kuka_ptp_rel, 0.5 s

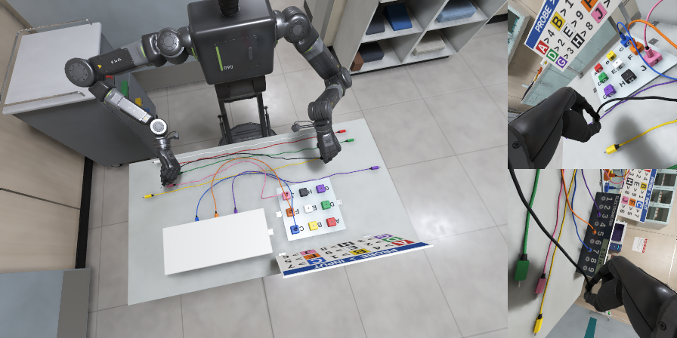R joints 60 88 -101 130 -23 -46 39, 398 -394 111, 61 -58 -54, 68 73 0, 3, tips 15 33 124, 16 57 125, 7 45 63, -10 43 56, -22 41 51. L joints 20 41 -23 124 17 -93 35, 435 279 115, 3 17 -98, -100 -8 -4, 3, tips 16 -35 124, 16 -60 125, 7 -45 64, -10 -43 56, -22 -42 52. Torso joints 351. Base. Camera 770 -48 1003, -36 3 -93, 19 98 -5

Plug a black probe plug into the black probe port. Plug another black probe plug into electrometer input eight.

R: PTP_REL {A1 -0.54, A2 -6.65, A3 4.56, A4 -15.06, A5 -12.90, A6 25.78, A7 5.88}
R: GRIP(0.6)
R: SET_thumb({thumb_x -0.3, thumb_y -0.9, thumb_z 0.1})
R: SET_index({index_x -0.1, index_y 0.5, index_z 0.8})
L: PTP_REL {A1 3.31, A2 -7.59, A3 6.41, A4 -10.99, A5 10.30, A6 9.49, A7 1.90}
L: GRIP(0.0)
L: SET_thumb({thumb_x -1.5, thumb_y -1.0, thumb_z -0.4})
L: SET_ring({ring_x 0.3, ring_y 0.3, ring_z 1.6})
